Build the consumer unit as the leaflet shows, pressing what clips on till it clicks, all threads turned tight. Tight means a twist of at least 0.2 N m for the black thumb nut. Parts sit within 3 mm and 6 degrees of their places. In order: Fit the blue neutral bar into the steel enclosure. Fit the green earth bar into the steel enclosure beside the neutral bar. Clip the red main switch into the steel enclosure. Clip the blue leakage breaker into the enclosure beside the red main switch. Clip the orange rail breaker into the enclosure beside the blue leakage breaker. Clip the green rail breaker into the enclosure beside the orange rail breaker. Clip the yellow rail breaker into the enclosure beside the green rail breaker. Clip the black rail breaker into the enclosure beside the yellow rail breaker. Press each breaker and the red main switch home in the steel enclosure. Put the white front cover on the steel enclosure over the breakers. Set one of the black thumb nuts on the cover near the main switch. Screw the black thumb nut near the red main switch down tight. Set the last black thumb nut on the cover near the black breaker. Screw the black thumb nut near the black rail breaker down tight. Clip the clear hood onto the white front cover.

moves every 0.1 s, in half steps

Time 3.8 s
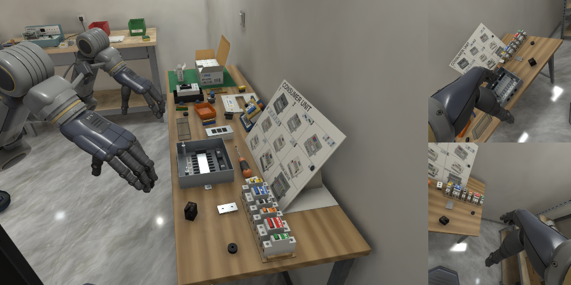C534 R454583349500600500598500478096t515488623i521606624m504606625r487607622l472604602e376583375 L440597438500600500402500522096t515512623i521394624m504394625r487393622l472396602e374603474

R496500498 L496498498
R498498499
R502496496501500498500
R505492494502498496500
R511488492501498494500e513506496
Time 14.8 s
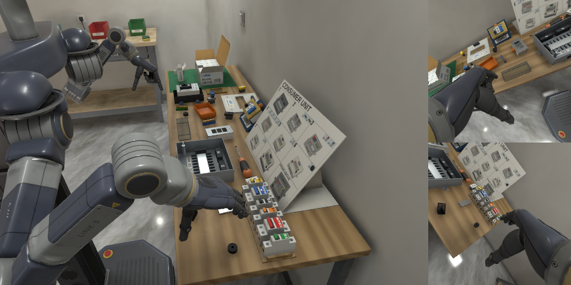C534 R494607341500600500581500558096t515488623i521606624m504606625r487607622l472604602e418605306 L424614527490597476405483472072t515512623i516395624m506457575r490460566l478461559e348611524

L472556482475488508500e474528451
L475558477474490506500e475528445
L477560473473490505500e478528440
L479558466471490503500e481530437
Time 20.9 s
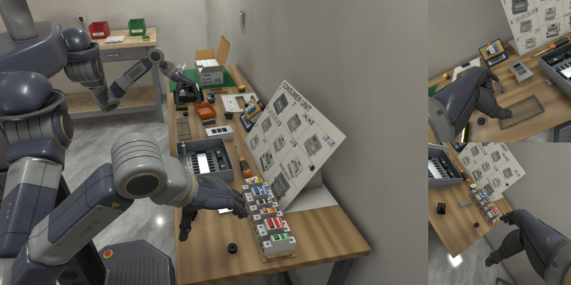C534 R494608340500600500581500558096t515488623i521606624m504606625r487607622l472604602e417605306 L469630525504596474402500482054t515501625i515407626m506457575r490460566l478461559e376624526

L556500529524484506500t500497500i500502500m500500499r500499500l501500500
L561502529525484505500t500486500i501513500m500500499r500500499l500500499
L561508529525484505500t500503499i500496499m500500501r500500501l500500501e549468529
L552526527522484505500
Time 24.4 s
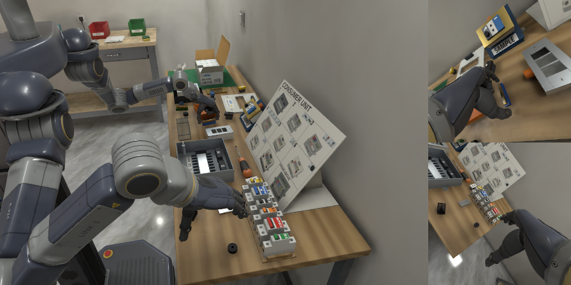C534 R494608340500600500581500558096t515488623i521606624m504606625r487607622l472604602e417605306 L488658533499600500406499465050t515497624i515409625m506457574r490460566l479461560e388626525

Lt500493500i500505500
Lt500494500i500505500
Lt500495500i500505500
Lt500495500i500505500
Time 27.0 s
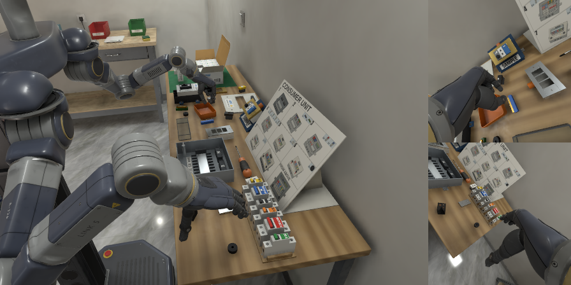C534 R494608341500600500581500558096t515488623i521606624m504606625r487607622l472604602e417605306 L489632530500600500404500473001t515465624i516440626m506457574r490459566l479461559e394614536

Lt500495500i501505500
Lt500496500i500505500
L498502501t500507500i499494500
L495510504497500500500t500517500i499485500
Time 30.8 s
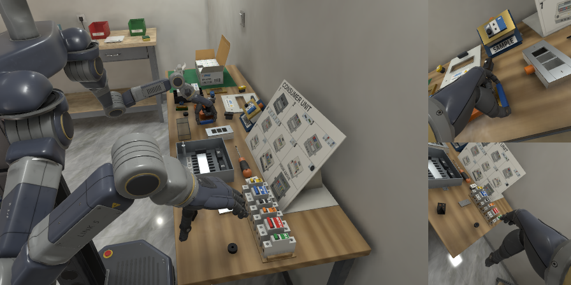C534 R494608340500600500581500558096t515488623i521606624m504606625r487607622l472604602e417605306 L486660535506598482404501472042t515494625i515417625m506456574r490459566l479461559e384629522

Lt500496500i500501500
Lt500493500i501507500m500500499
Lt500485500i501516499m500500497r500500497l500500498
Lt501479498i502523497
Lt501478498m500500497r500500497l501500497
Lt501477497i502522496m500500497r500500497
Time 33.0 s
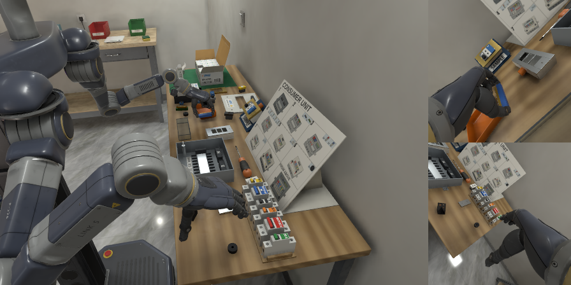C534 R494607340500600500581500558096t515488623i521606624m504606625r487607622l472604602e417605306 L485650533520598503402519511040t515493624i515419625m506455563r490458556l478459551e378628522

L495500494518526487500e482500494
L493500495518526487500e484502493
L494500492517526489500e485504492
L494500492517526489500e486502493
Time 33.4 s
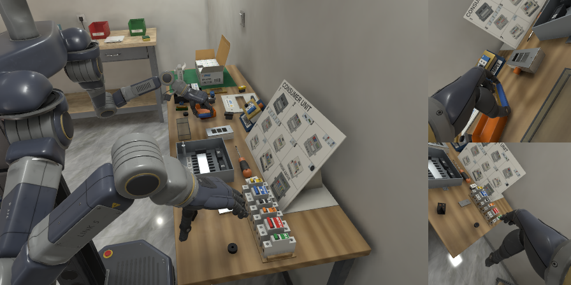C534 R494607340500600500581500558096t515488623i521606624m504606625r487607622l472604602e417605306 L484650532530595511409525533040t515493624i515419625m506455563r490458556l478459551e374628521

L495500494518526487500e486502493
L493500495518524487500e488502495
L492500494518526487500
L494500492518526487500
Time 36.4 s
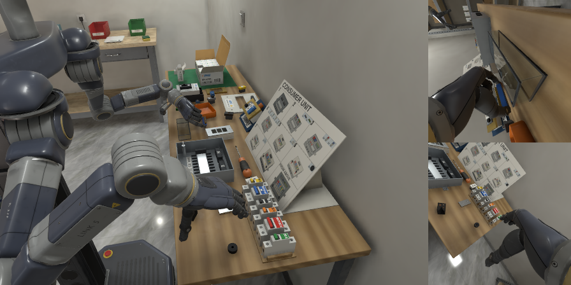C534 R494608340500600500581500558096t515488623i521606624m504606625r487607622l472604602e417605306 L481658527582557508490500599040t515493624i515420625m506455563r490458556l478459551e371630517

L497514500
L498512501
L500510500
L499506498
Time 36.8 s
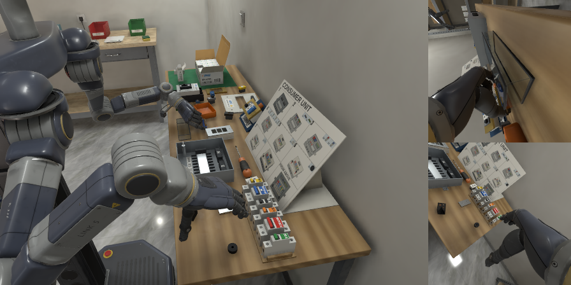C534 R494608340500600500581500558096t515488623i521606624m504606625r487607622l472604602e417605306 L481661527582557508490500599040t515493624i515420625m506455563r490458556l478459551e371631516

L497504500
L496502501
L494502500
hold
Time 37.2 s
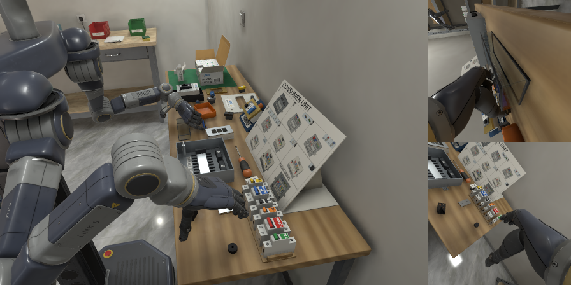C534 R494608340500600500581500558096t515488623i521606624m504606625r487607622l472604602e417605306 L481661527582557508490500599040t515493624i515420625m506455563r490458556l478459551e371631516

hold
L497500500501500502500
hold
hold
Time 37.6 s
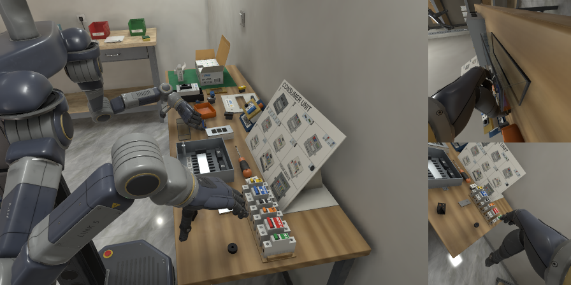C534 R494608340500600500581500558096t515488623i521606624m504606625r487607622l472604602e417605306 L481661527581557509489500599040t515493624i515420625m506455563r490458556l478459551e371631516

Lt501482499i502517498
Lt500494500i500506500
Lt500501500i500499500
Lt500502500i500498500
Lt500503500i500497500
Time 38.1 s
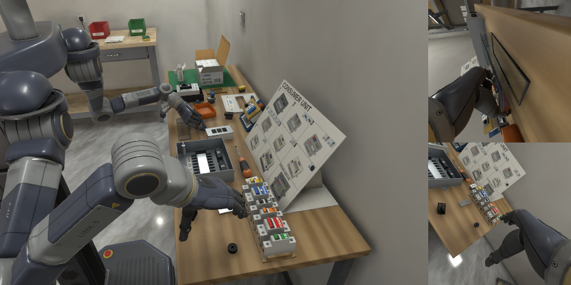C534 R494608340500600500581500558096t515488623i521606624m504606625r487607622l472604602e417605306 L481662527581558509490500599043t515495624i514417625m506455563r490458556l478459551e371631516

Lt500504500i500496500
Lt501509500i501490500m500501505r500501502l500501501
Lt500507500m500502507r500502506l501502505
Lt500503500m500501507r500500505l500501504
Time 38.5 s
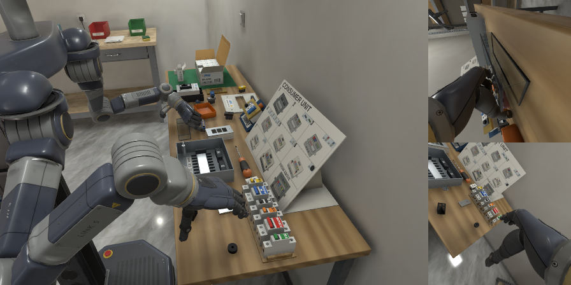C534 R494608340500600500581500558096t515488623i521606624m504606625r487607622l472604602e417605306 L481662527581558509490500599055t515503624i515408625m506457567r490459559l478460553e371631516

Lm500500506r500501503l500501503
Lt500497500m500499505r500501505l500501505
Lt500492501i500508501m500499502r500501504l501501503
Lt500498500i500499500m500500501l501500503
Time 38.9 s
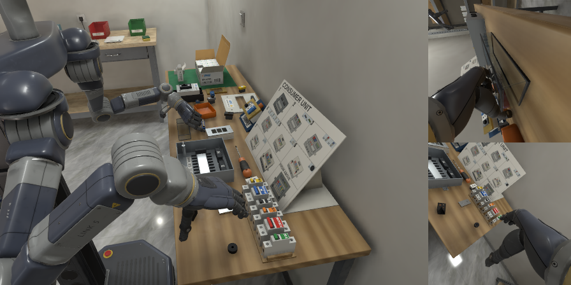C534 R494608340500600500581500558096t515488623i521606624m504606625r487607622l472604602e417605306 L481662527581558509490500599052t515500625i515409626m506456574r490460565l478461559e371631516

Lt500495500i500505500l501500500
Lt501490500i501510500m500500497r500500497l500499498
L498496501t500491500i500508500m500500497l501500497
L497480503t500497500i500501500m500500497r500500497
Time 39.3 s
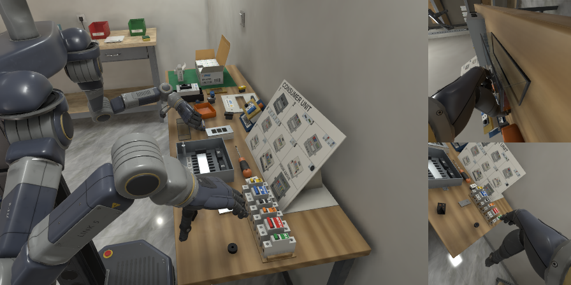C534 R494608340500600500581500558096t515488623i521606624m504606625r487607622l472604602e417605306 L481661527581558509490500599041t515492625i515416626m506456572r490460563l479461557e371631516

L497464503t500502500m500500497r500500497l500500498e496486517
L498466501500500506500r499499498
L500476500498500513500m499500500r499499501l500499500
L501482502498500520500t500505500i500493500m500500502l500500502
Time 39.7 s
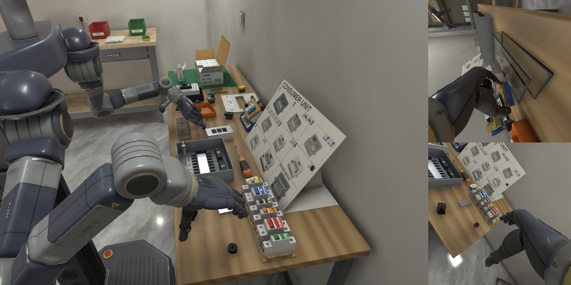C534 R494607340500600500581500558096t515488623i521606624m504606625r487607622l472604602e417605306 L481655527579561508489500599043t515494625i515415626m506456569r490459561l479460556e371628520

L503488503498500525500t500506500i500492500m500500505r500500505l500500504
L503490500496500529500r500501503l500501503
L503490500496500532500r500500502l500500502
L503490500496500532500r500500501
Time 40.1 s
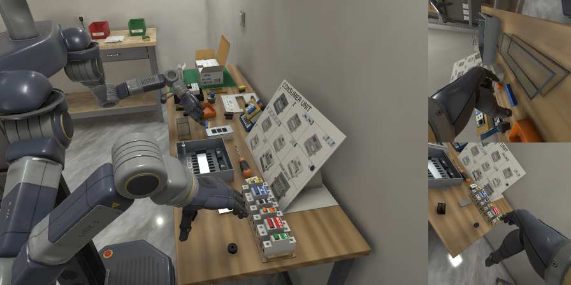C534 R494608341500600500581500558096t515488623i521606624m504606625r487607622l472604602e417605306 L481653527563577507490500599053t515499625i515407626m506456574r490460565l478461559e377620530

L506490500496500532500e542456543
L506490500496500532500e545454541
L503490500497500531500e548456532
L503490500497500531500e550460525
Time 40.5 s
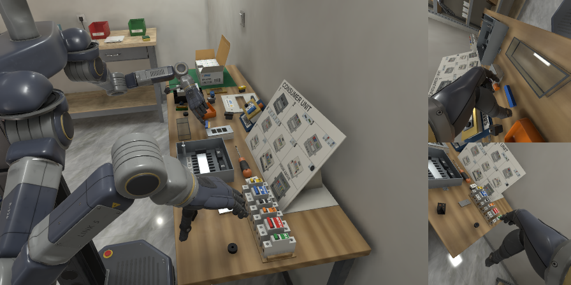C534 R494608341500600500581500558096t515488623i521606624m504606625r487607622l472604602e417605306 L482652528545589505489500599053t515500625i515407626m506456574r490460566l478461560e386610539

L506492500496500532500e557462520
L506492500496500532500e558462516
L506492500497500531500
L503492500497500531500
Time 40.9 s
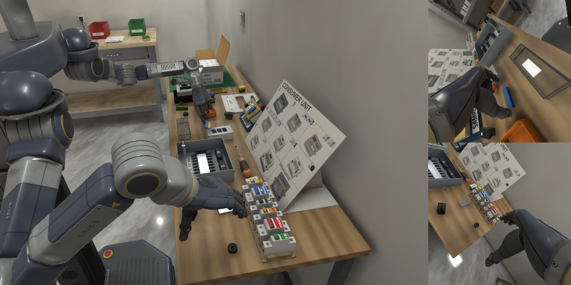C534 R494607341500600500581500558096t515488623i521606624m504606625r487607622l472604602e417605306 L482651528519598502489500599053t515500625i515407626m506456574r490460566l478461560e399602542

L503492500498500528500
L503494500497500521500
L501496502497500515500
L500498500499500508500
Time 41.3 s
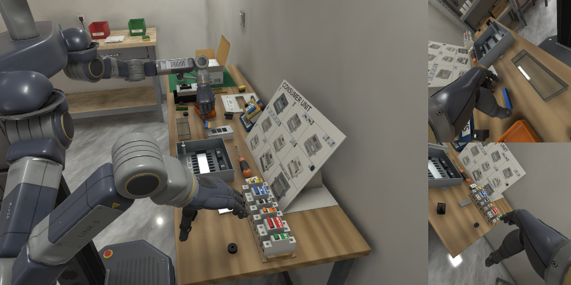C534 R494608340500600500581500558096t515488623i521606624m504606625r487607622l472604602e417605306 L483650528501600500489500599053t515500625i515407626m506456574r490460566l478461560e408598542

hold
hold
L497498500
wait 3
L497500497 B501501500
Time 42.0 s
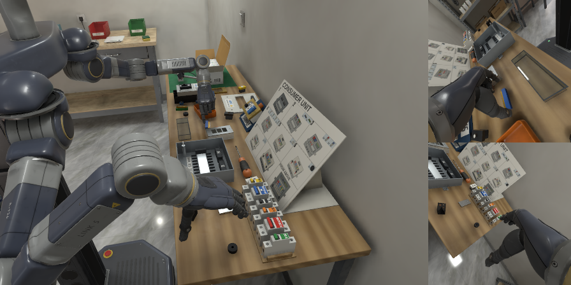C534 R494608341500600500581500558096t515488623i521606624m504606625r487607622l472604602e417605306 L482649528500600500489500599053t515500625i515407626m506456574r490460566l478461560e409597542

L495498494 B502503500
L492500491 B504505500
L490500488 B505506500
L487500485 B506508499
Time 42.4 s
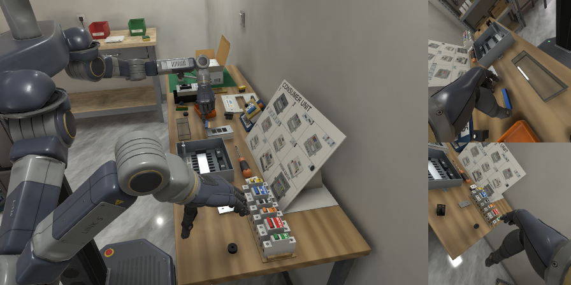C534 R495608342500600500581500558096t515488623i521606624m504606625r487607622l472604602e418605308 L482649528500600500489500599053t515500625i515407626m506456574r490460566l478461560e408598544

L486500480 B507510499
L483500477 B509511500
L483500477e484502503 B509511500
L483500477 B509511499
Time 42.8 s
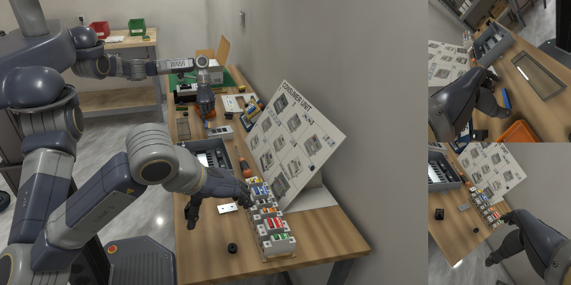C534 R498607348500600500581500558096t515488623i521606624m504606625r487607622l472604602e421605314 L482650528500600500490500599053t515500625i515407626m506456574r490460566l478461560e408600550

L484498475 B509512499
L482498476 B509512500
L483498477 B509511500
L485498479 B508510500
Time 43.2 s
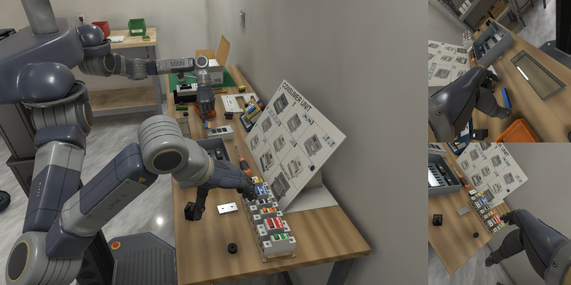C534 R500607353500600500581500558096t515488623i521606624m504606625r487607622l472604602e424605319 L482649528500600500490500599053t515500625i515407626m506456574r490460566l478461560e407601555

L487498479 B507510499
L489500481 B506508499
L488500486 B505506500
L492498491 B504504500
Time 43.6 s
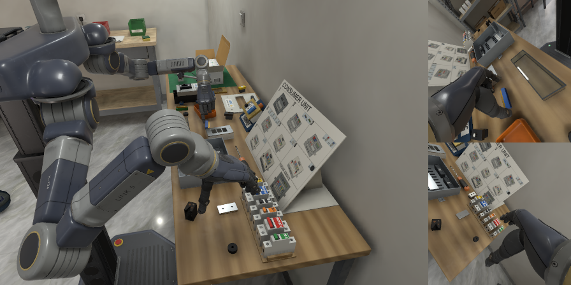C534 R502607357500600500582500558096t515488623i521606624m504606625r487607622l472604602e426605323 L482650529500600500490500599053t515500625i515407626m506456574r490460566l478461560e407603559

L495498494 B502503500
hold
hold
hold
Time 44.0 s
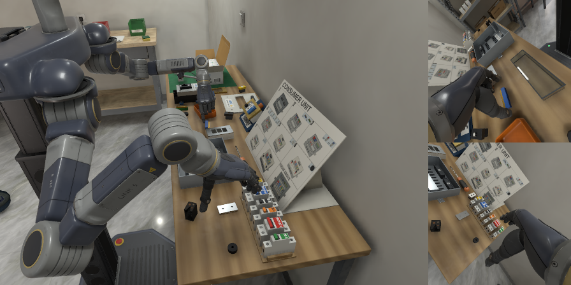C534 R503607358500600500582500558096t515488623i521606624m504606625r487607622l472604602e426605324 L482649529500600500490500599053t515500625i515407626m506456574r490460566l478461560e407603560

hold
hold
L503500500500502506500
L506502500499502514500t500499500i500501500
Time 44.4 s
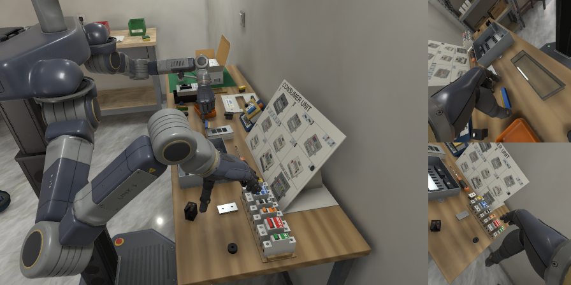C534 R503607358500600500582500558096t515488623i521606624m504606625r487607622l472604602e426605324 L482649529499600500491500600053t515500625i515407626m506456574r490460566l478461560e409603560

L507502499498502520500t500492501i500508501m500500498r500500498l501500498
L510502499498504523500t499500500i500501500m500500501r501500500l501500500
L511504501500504524500t500493500i500507500m500500499r500500499l501500499
L510506499498504525500t500503499i500497499m500500501r500500501l500500501
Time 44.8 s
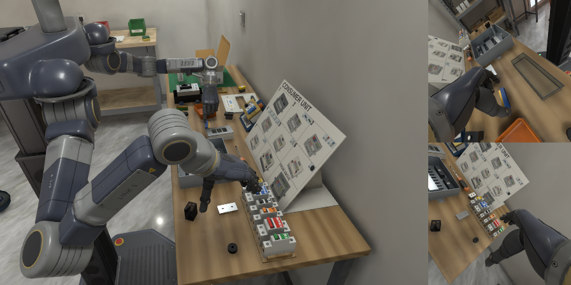C534 R503608358500600500582500558096t515488623i521606624m504606625r487607622l472604602e426605324 L484650529482598499493499600046t515496625i515412626m506456574r490460565l479461559e419600558

L510504499498504525500t500497500i500503500m500500499l500501500
L510504499500504524500t500504499i500495499m500500501l500500501
L510504499500504524500
L510504499500504524500
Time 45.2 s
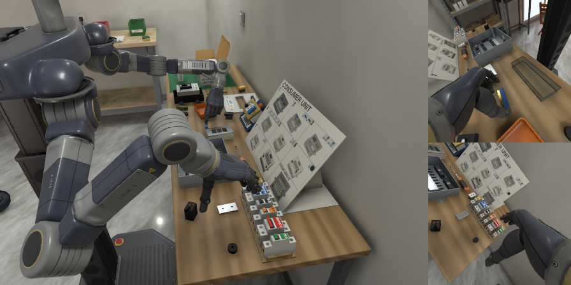C534 R503608358500600500582500558096t515488623i521606624m504606625r487607622l472604602e426605324 L486651529463593499496500600049t515497624i515409625m506456574r490460566l479461560e432597554

L507504499500504518500i500499500
L504502499500502513500
hold
L497500500498500501500
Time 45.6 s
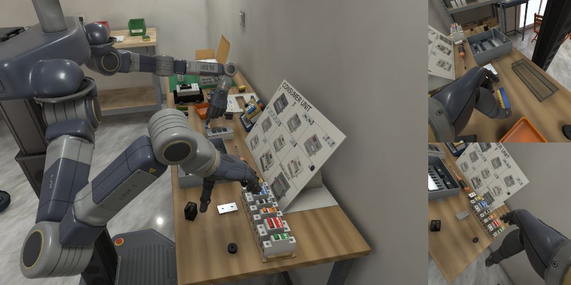C534 R503608358500600500582500558096t515488623i521606624m504606625r487607622l472604602e426605324 L487652528453588499498500600051t515498624i515408625m506456574r490460566l479461560e439596549

hold
hold
hold
L497512500
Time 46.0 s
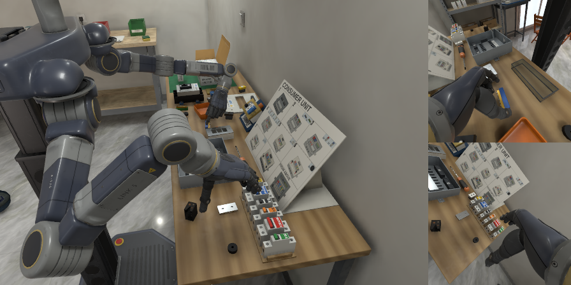C534 R503608358500600500582500558096t515488623i521606624m504606625r487607622l472604602e426605324 L487652528453588499498500600051t515498624i515408625m506456574r490460566l479461560e439596549

L496524501501502502500
L496528501e511500491
L497526500e506502492
L497524500
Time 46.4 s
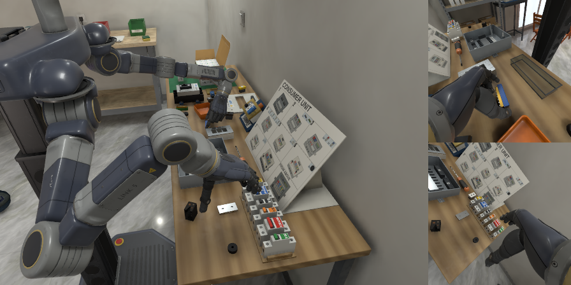C534 R503608358500600500582500558096t515488623i521606624m504606625r487607622l472604602e426605324 L487658529452588500498500600051t515498624i515408625m506456574r490460566l479461560e441597548

L497522500
L497512500
hold
hold
Lt500494500i500505500
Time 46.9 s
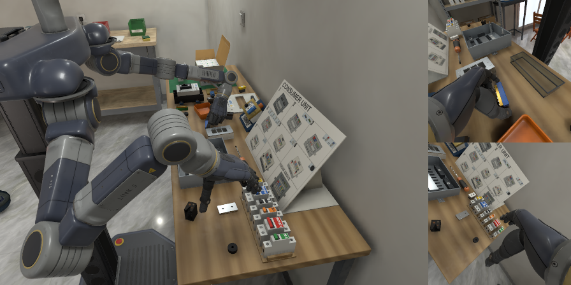C534 R503608358500600500582500558096t515488623i521606624m504606625r487607622l472604602e426605324 L487661528453588500498500600051t515498624i515408625m506456574r490460566l479461560e441598547

hold
Lt500494500i500505500
Lt499494500i500506500
Lt499494500i500506500
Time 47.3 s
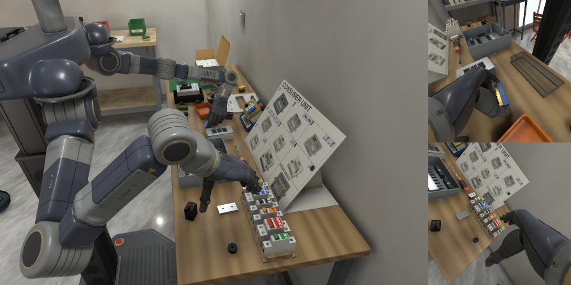C534 R503608358500600500582500558096t515488623i521606624m504606625r487607622l472604602e426605324 L487661529453588500498500600042t516492624i515414625m506456574r490460566l479461560e441598547

Li500505500
Lt500495500i500505500
Lt500486499i501513499m500500497r500500498l500500498
Lt501478498i502521498r500500497l501500497
Lt501477498i502522498m500500497r500500497
